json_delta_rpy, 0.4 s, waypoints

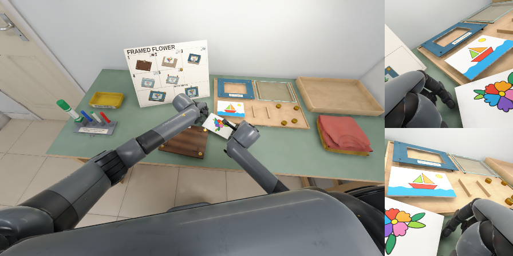R 459 -282 776, 19 18 -96, 60 -80 -3, 17, tips 17 23 123, 26 69 125, 6 44 75, -13 40 67. L 580 -145 777, -16 -22 -96, -87 50 3, 17, tips 16 -23 124, 26 -70 125, 6 -44 75, -13 -40 67. Base. Head -9 57. Camera 119 -11 1410, 54 -8 -84, -16 -99 0

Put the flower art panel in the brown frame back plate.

{"right": {"position": {"x": 2.9, "y": 5.6, "z": 0.0}, "grip": 0.17, "thumb": {"thumb_x": -0.1, "thumb_y": 0.0, "thumb_z": -0.1}, "index": {"index_x": -0.1, "index_y": 0.1, "index_z": 0.0}, "middle": {"middle_x": 0.0, "middle_y": 0.0, "middle_z": -0.1}, "ring": {"ring_x": 0.1, "ring_y": 0.0, "ring_z": -0.6}}, "left": {"position": {"x": -4.9, "y": -5.3, "z": 0.0}, "rotation": {"roll": -0.1, "pitch": -0.1, "yaw": 0.5}, "thumb": {"thumb_x": 0.0, "thumb_y": 0.4, "thumb_z": -0.2}, "index": {"index_x": -0.2, "index_y": -0.2, "index_z": 0.0}, "middle": {"middle_x": 0.0, "middle_y": 0.0, "middle_z": 0.3}, "ring": {"ring_x": 0.1, "ring_y": -0.5, "ring_z": 0.3}}}
